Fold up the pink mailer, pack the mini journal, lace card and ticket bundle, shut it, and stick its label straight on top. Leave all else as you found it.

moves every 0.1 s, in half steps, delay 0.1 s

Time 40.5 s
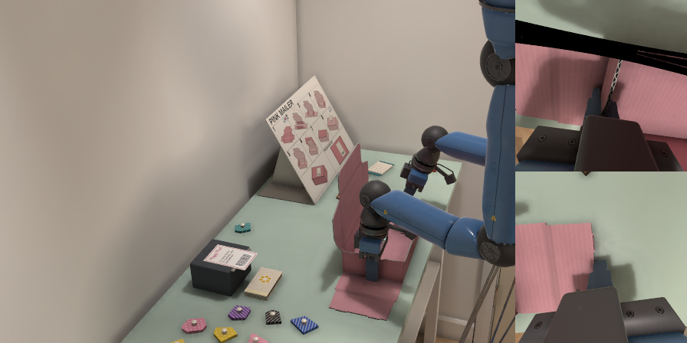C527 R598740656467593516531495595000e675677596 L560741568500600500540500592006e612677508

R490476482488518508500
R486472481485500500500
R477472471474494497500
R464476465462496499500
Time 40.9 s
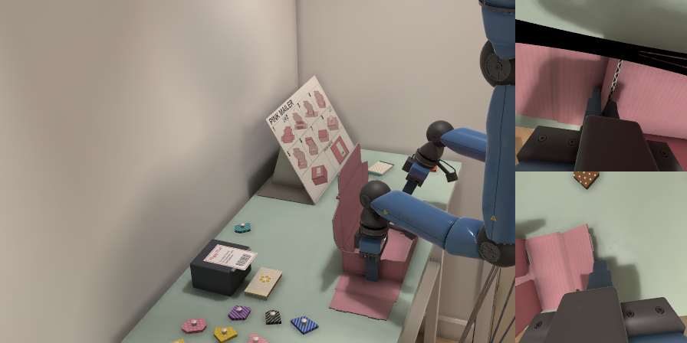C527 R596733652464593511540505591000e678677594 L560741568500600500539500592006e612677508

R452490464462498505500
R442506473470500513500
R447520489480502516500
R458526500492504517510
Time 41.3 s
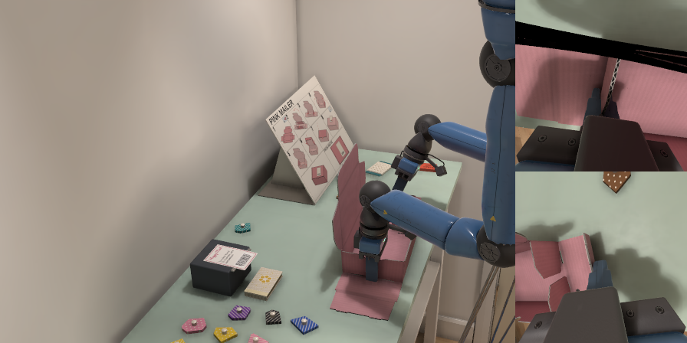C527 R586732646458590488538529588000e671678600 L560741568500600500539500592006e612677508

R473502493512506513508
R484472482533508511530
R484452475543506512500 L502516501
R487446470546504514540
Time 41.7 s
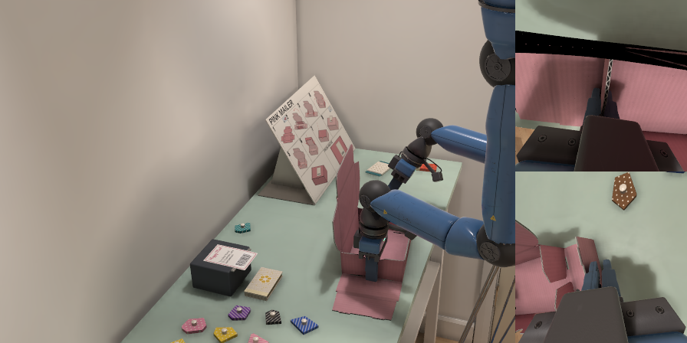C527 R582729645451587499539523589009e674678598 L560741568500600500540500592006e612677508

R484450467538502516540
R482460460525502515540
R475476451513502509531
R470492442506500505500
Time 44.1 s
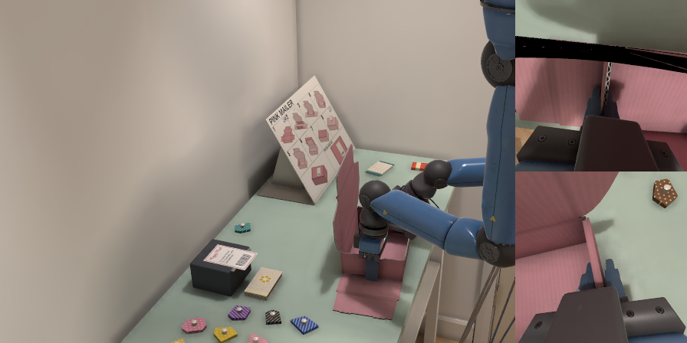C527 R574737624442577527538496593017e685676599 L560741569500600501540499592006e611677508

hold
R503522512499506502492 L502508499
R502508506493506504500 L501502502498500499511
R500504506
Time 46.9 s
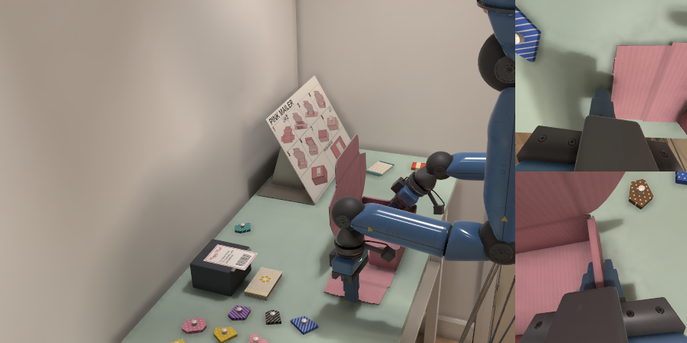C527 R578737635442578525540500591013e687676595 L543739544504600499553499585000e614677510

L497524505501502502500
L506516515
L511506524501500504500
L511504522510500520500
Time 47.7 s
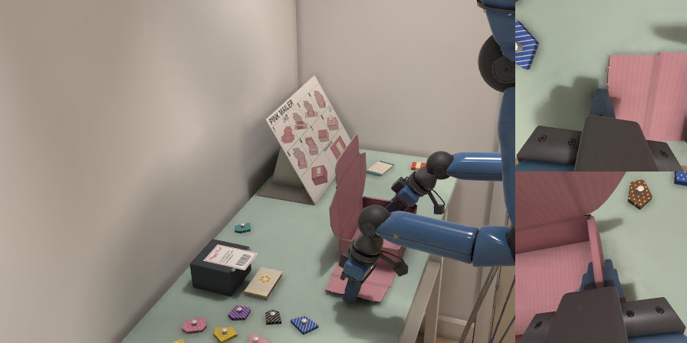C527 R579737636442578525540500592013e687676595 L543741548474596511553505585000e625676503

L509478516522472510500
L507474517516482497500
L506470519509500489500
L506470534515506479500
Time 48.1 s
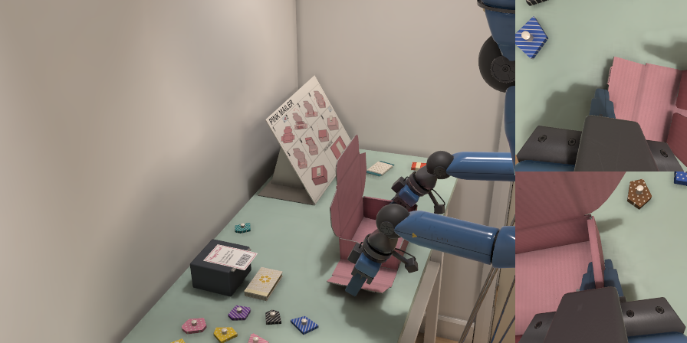C527 R579737636442578525540500592013e687676595 L544736550464592517540499592000e632673497

L504476549525504472500
R494506493501498504500 L494488558531504476500
L482504560530502487500
L474518545524498497500
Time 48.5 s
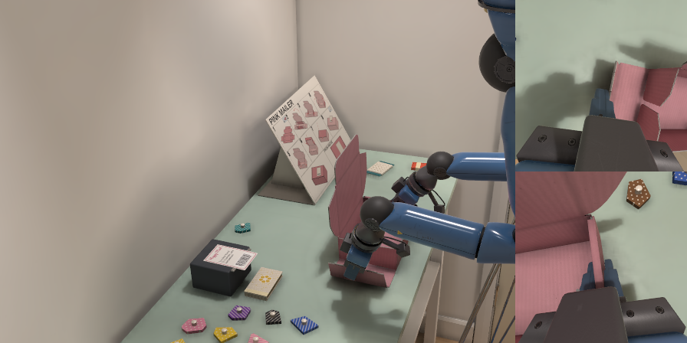C527 R579737636442577526541500591013e686676595 L545731558480592532541478589000e627675503

L474524531516496506510
L487502525501494518508
L501472525486494531530
L506452527481494541500
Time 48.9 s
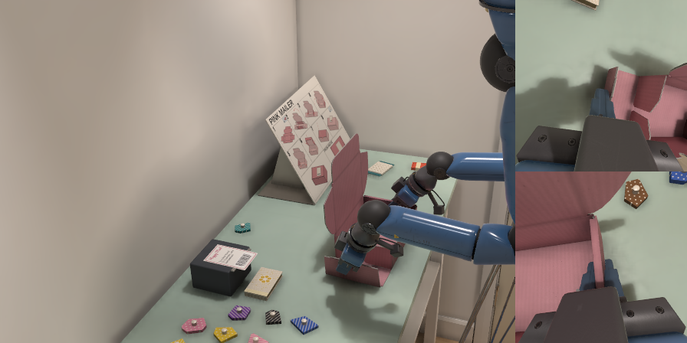C527 R579737636443577527543499590014e686676595 L541731566472588539540474588000e625675503

L509442531483496542540
L515446535489496539540
L516456541495498531540
L522474552497500520537
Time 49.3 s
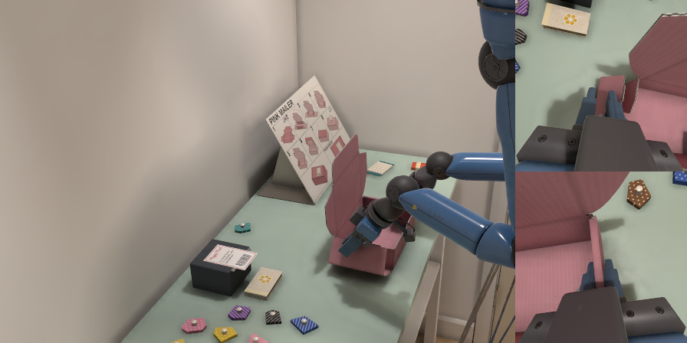C527 R578737636443578526541500591014e686676595 L543721571449581528542495591019e623674493

L525488562
L525504562
L522518554
L516532539502500501500
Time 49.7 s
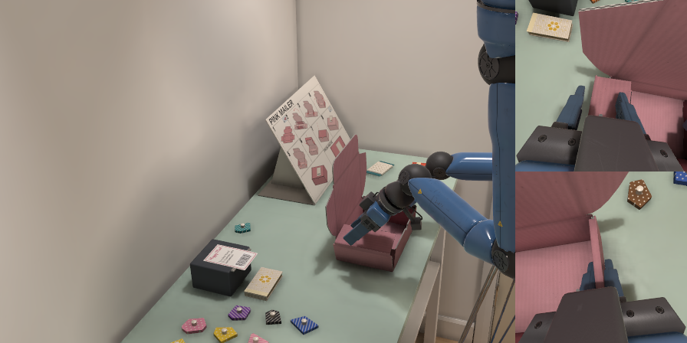C527 R578737635442577526541500591014e686676595 L549719585442577527542500591056e615676495

L509542522501500502485
L504544505500500500500
R499506498 L498542494499500498470
L494540487
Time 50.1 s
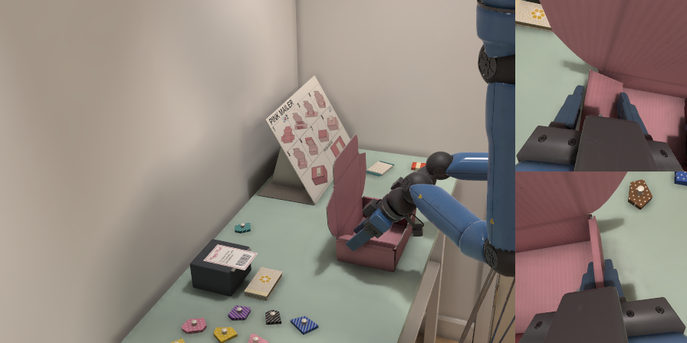C527 R578737635442577526540500591014e686676595 L551727589441576528542499591057e613676498

L496546478496500499460
L493546477490498503500
L492526486489498505481
L495518489490500503500
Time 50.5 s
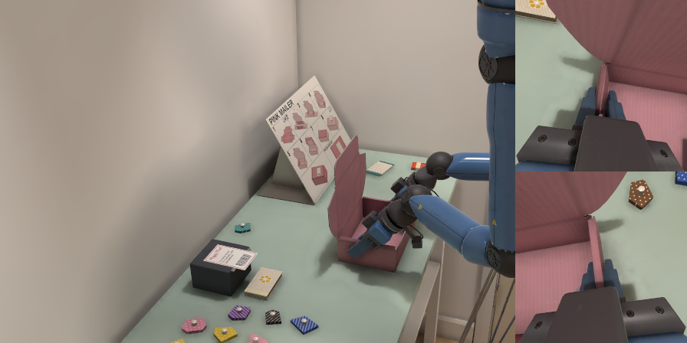C527 R578737635442577526540500592013e686676595 L551734586441576526542501591016e613676497

L496516493
L496524493494500500500
L495530491
L495534491496500499506
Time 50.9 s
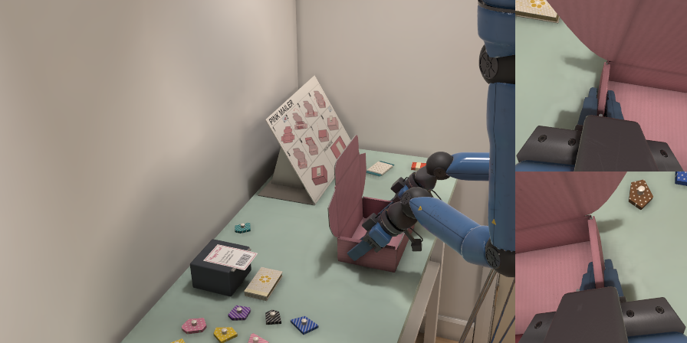C527 R578737635442577526540500591013e686676595 L550735586440576525542503591015e613676498

L495534489
L495538489
L493540490
L493536490498502507500
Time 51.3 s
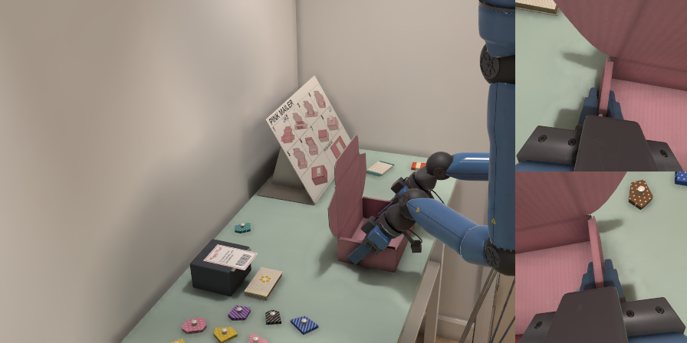C527 R578737635442577526540500591013e686676595 L551737586442578524541503591015e613676499

hold
L491532490
hold
hold
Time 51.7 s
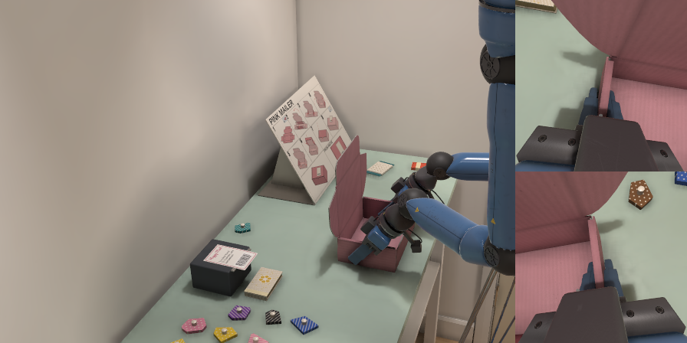C527 R578737635442577526541500591013e686676595 L551738586444579523542503591014e613676500

hold
R498504501 L493514496
R496502501501498502510 L496498501501500510510
R496502501501498502508 L496496501502500512508
L497496503
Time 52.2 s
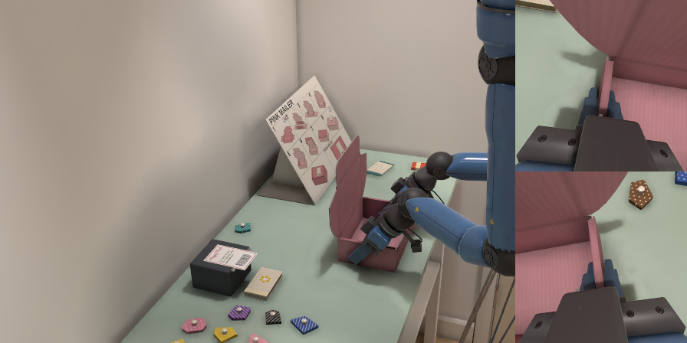C527 R578737635442577526540500592013e687676595 L551738586443579523542504591016e613677499

hold
R498496501 L498494501
R491464505 L498458501503500503500
R484426511501502502500 L498418501506500500500
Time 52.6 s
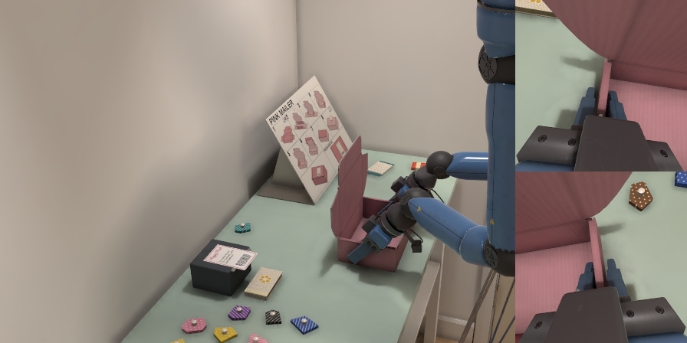C527 R578736635442577525540500592021e687676595 L551736586441577523542505591022e613677499

R489410518501500498500 L497404490508494498500
R500422529502492493509 L490408472507486496508
R526462553504476484500 L477426438506472492500
R551500573506460477516 L468446407505456488515
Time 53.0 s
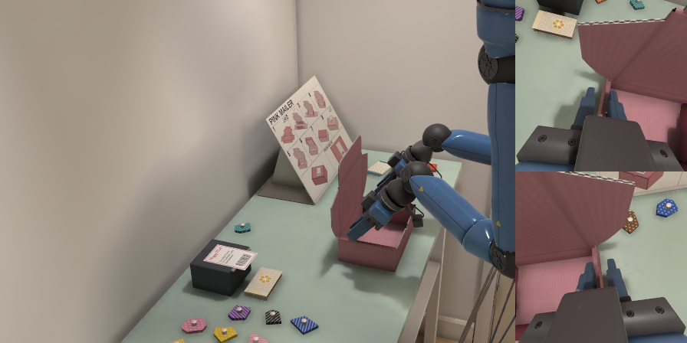C527 R576719640443578525538498593021e684676595 L549717583441577524537499593022e615676495

R552514585505454475500 L462456394504448486500
R544514591507454473523 L458458396506446486516
R531510597508454471500 L450464415506446486500
R520508601506454471508 L438472439504446484507
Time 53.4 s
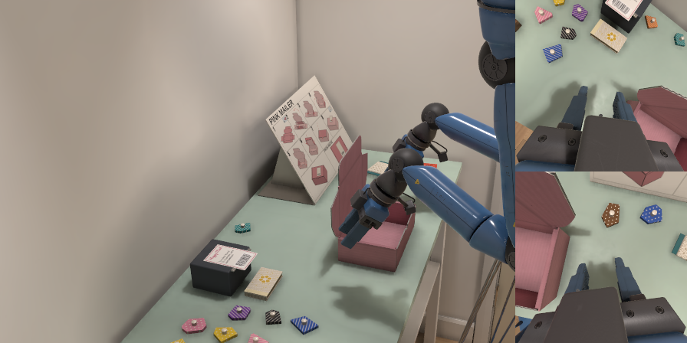C527 R587720660454588509500490599044e673678597 L540705559445583505496492600043e621675495

R512506605506454471500 L423480473504444484500
R507504608508454471507 L409490502504444486507
R505502607508454472500 L404502529504446486500
R505500607507454473507 L405512547504446484507
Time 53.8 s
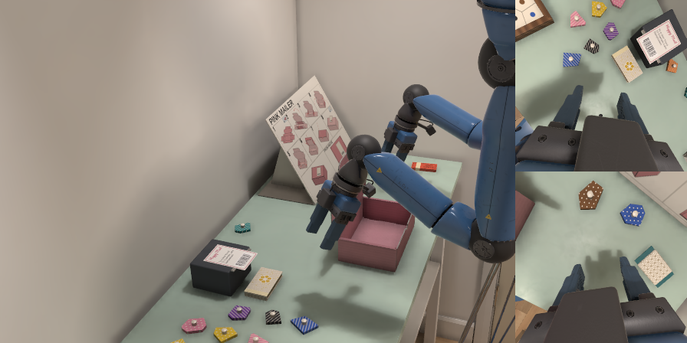C527 R590721680469595501468489594059e657675617 L526702554455589490460491591057e609678512

R505498607507454473500 L417524558504446484500
R504500605507454473505 L430538567506448486507
R506514596507460475500 L448554572507450488500
R506530582506466479500 L463566573505452488500
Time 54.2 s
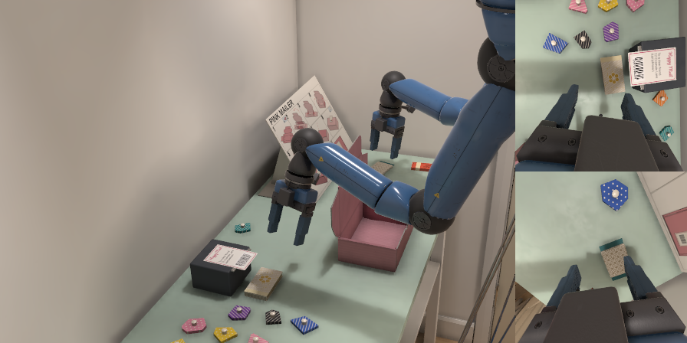C527 R591722704490599498435495576071e643664640 L507707567473594478426495567071e583672532

R504556549505478488500 L475576557505462490500
R503574516 L482582532505474494500
R501554498 L487584506503486497500
R499518496 L492576488504498499503
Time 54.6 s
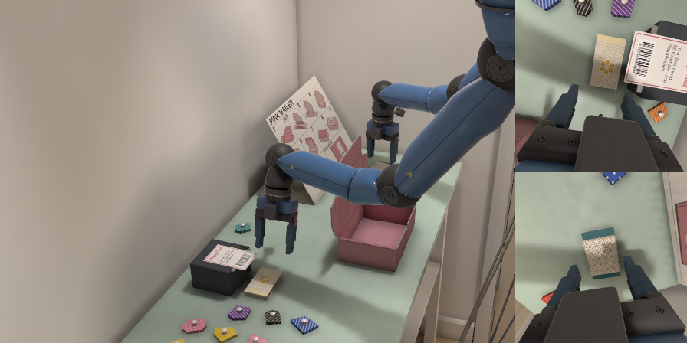C527 R592734716500600499422501563071e635653653 L499726579489596474409500541071e569663544

L498548486
L500518494
L500502500501500502500
hold
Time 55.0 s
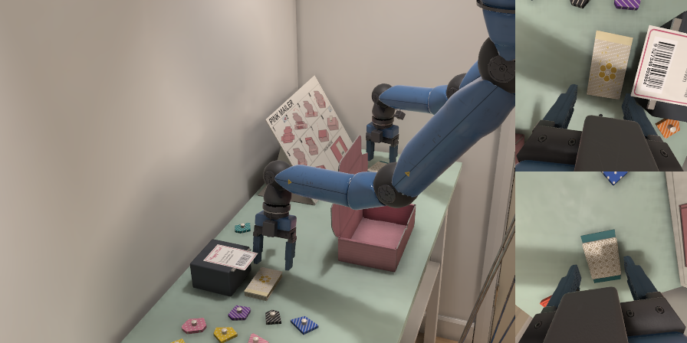C527 R592735716500600500423500563071e634653653 L499734577489596475409500541074e567662544

hold
hold
hold
hold
R502500499
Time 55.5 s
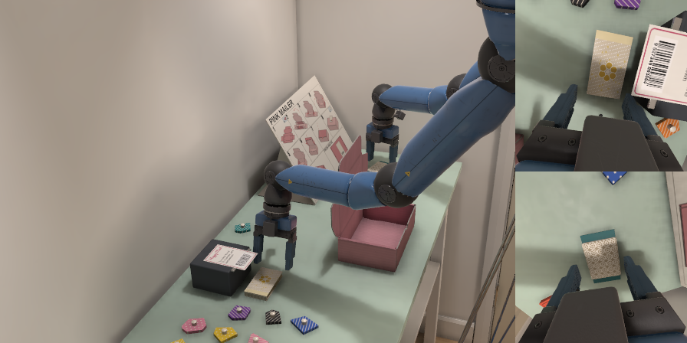C527 R592735716500600500423500564071e635653653 L499734577489596475409500541074e567662544

R502500499
R501500498
hold
hold
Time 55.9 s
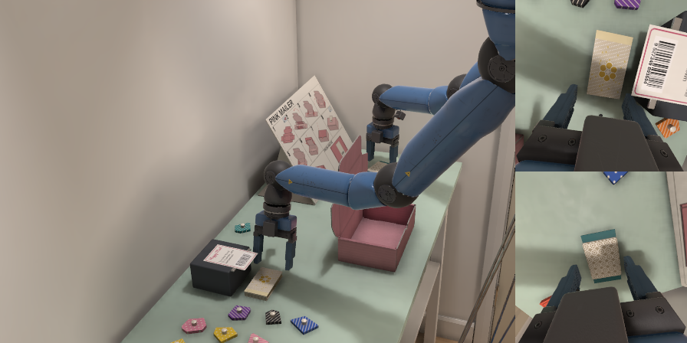C527 R592735716500600500423500564071e635653652 L499734577489596475409500541074e567662544

hold
L491510492500500500496
L486522488
L488528489
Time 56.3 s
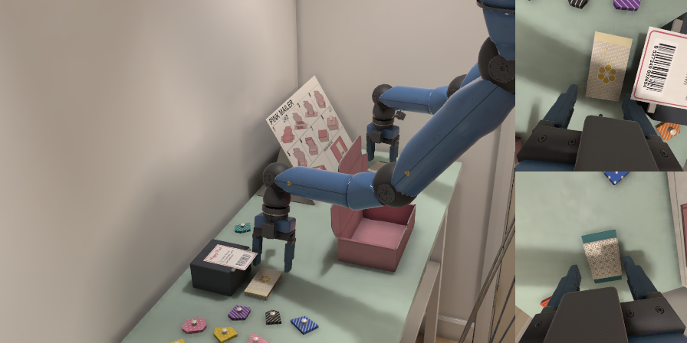C527 R592735716500600500423500564071e635653652 L498735576489596475409500541074e567662544

L493528490500498500500
L498518492500498500484
hold
hold
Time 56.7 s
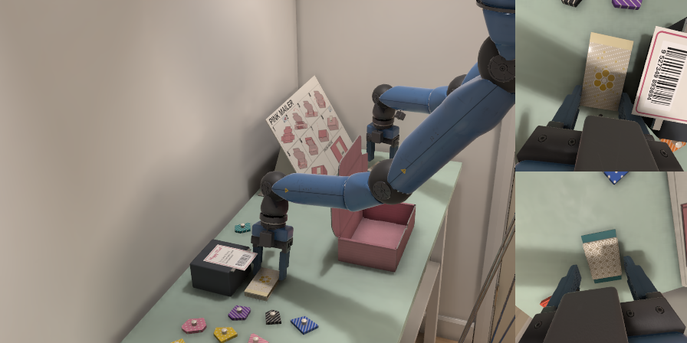C527 R592735716500600500423500564071e635653652 L496741575488596474409500540059e565660544

L502498499
L511484495
L524466491
L535452485
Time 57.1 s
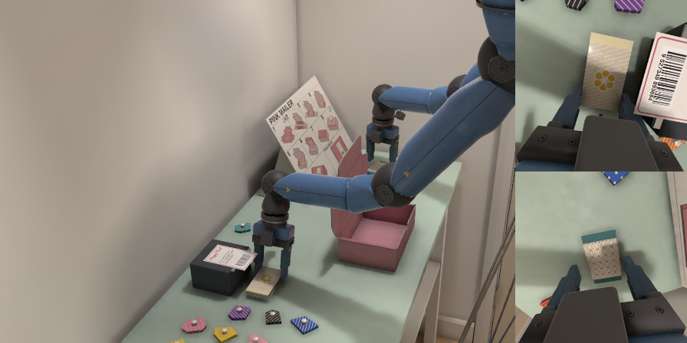C527 R592735716500600500423500564071e635653652 L497739574489596475408500540059e566662543

R502498499 L537440483
L522424489
L508418498
L500446500
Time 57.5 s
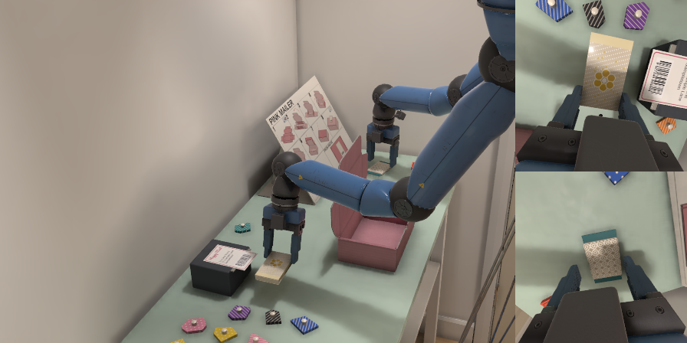C527 R592735716500600500423500564071e635653652 L504723571488596475409499540059e574668538

hold
L498498501
hold
L505494494500504500500
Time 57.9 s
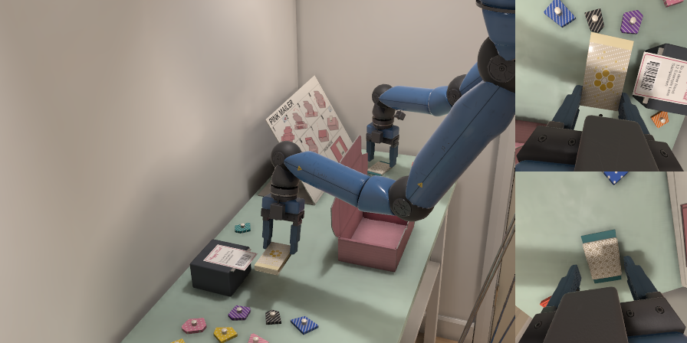C527 R592735716500600500423500564071e635653652 L504719571489596475408500540059e574668538

L520476475500524500500
L536456454500546500500
L553454447500556500500
L563460452500558500500
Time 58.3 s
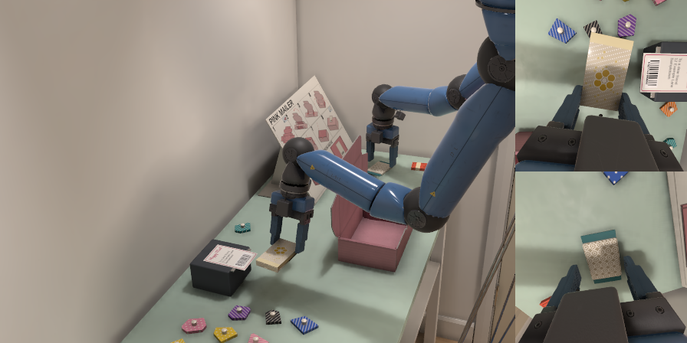C527 R592736716500600500423500564071e635653652 L509713565483596479421499561059e581671532

L573472459498558499500
L583484469498558499500
L593494476500558500500
L599500481500558500500
